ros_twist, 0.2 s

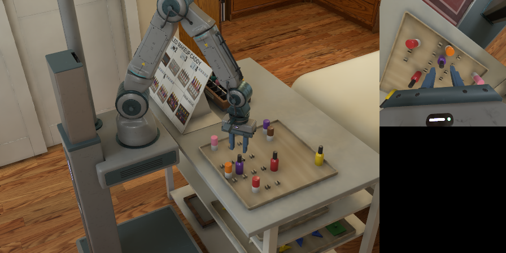R 361 -238 122, 0 0 -100, -62 78 0, 36. Camera -311 -1345 1161, 33 74 -59, 90 -44 -5

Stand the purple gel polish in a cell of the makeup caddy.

twist: {linear: {x: 0.001, y: -0.002, z: -0.001}, angular: {x: 0.01, y: 0.01, z: 0.00}}
gripper: {position: 0.036}
